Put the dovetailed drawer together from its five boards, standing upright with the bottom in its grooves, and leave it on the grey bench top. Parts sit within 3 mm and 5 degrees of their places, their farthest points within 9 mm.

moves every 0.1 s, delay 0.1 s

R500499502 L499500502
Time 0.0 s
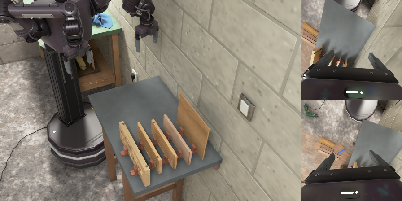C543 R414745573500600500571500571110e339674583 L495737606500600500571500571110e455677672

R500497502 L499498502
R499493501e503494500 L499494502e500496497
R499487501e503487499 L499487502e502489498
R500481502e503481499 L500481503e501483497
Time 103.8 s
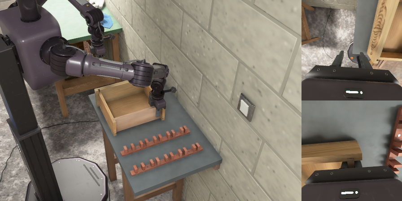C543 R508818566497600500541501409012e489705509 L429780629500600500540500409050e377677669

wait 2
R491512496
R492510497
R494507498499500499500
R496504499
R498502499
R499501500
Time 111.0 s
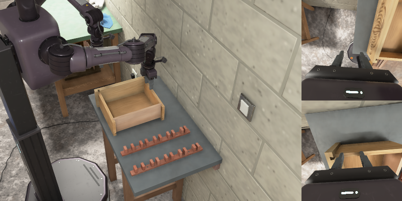C543 R498801608500600500541500409050e482701543 L429780629500600500542500409050e378677669

R498487497 L503502477500481500500
R497478492 L503503470500476500500
R493478484e508485485 L503504465500474500500
R491485473 L503504463500472500500
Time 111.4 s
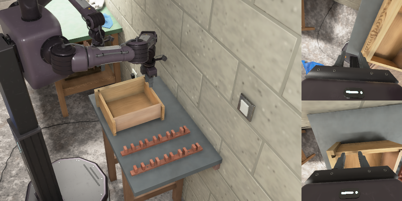C543 R497797607500600500541500409040e484699539 L431782620500600500564500424040e384681667

R490492465 L504504464501471500500
R489497461 L505505465500471500500
R488500459 L505506465500471500500
R487501458 L504506466500471500500
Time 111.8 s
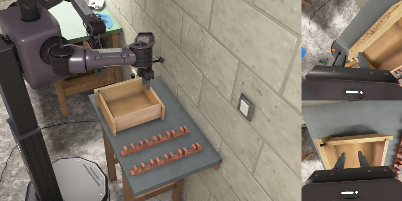C543 R493793593500600500541500409040e489695525 L433784604500600500590500457040e395687660

R487501458e503501481 L504505466500472500500e525498475
R487500458e500498463 L504505467500472499500e524497474
R487500457 L503505467500472499500e522503474
R487502459 L502507468500473500500e520504474
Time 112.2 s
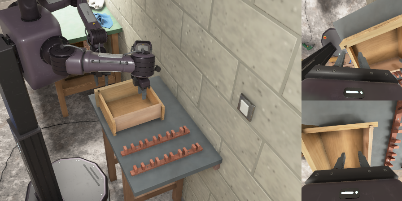C543 R488793574500600500541500409040e490694507 L436787589500600500600500499040e406689650

R488504464 L503509472500476500500e517508475
R491510471 L502515479500481500500
R493518480 L501522487499487500500
R495525490 L500528494
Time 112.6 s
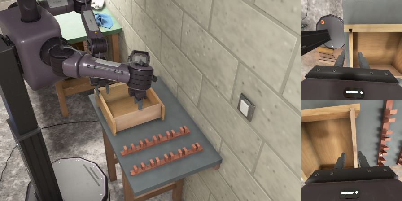C543 R484796558500600500541500409040e488695492 L437791576500600500594500535040e413693639

R498530497 L499531498500498499500
R499530500 L499532500
R499528500e501510511 L499530500e498522495
R498521499 L498524500
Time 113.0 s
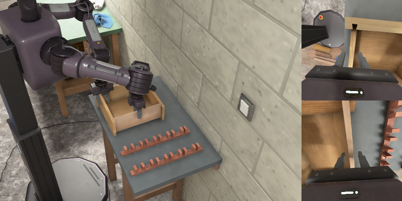C543 R483808555500600500541500409040e487700492 L438805575500600500591500541040e414702636

R498514500 L498518500
R498508500 L498510500
R499504500 L499505500
hold
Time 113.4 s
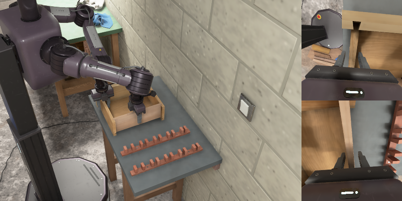C543 R483816555500600500541500409040e487703495 L437813575500600500592500540040e413708634

hold
hold
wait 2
R499498500
hold
